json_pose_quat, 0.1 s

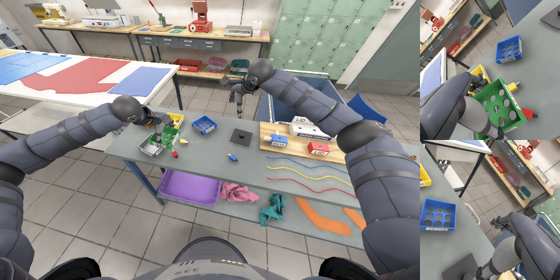R 653 -115 1014, 0 0 -100, 98 19 0, 96, tips 15 -12 123, 21 106 124, 4 106 125, -13 107 122, -28 104 102. L 537 186 960, -2 4 -100, -96 29 2, 93, tips 15 11 123, 21 -97 124, 4 -98 125, -13 -98 121, -27 -91 108. Camera 129 0 1388, 66 0 -75, 0 -100 0
{"right": {"position": [0.653, -0.115, 1.014], "rotation": [0.000, -0.637, -0.771, 0.003], "gripper": 0.096, "thumb": [0.015, -0.012, 0.123], "index": [0.021, 0.106, 0.124], "middle": [0.004, 0.106, 0.125], "ring": [-0.013, 0.107, 0.122], "little": [-0.028, 0.104, 0.102]}, "left": {"position": [0.537, 0.186, 0.960], "rotation": [0.004, -0.597, 0.802, 0.019], "gripper": 0.093, "thumb": [0.015, 0.011, 0.123], "index": [0.021, -0.097, 0.124], "middle": [0.004, -0.098, 0.125], "ring": [-0.013, -0.098, 0.121], "little": [-0.027, -0.091, 0.108]}}

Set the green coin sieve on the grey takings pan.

{"right": {"position": [0.652, -0.115, 1.013]}, "left": {"position": [0.543, 0.235, 0.949], "rotation": [0.005, -0.539, 0.842, 0.025], "gripper": 0.078, "thumb": [0.015, -0.013, 0.127], "index": [0.021, -0.084, 0.125], "middle": [0.004, -0.091, 0.125], "ring": [-0.012, -0.096, 0.122]}}
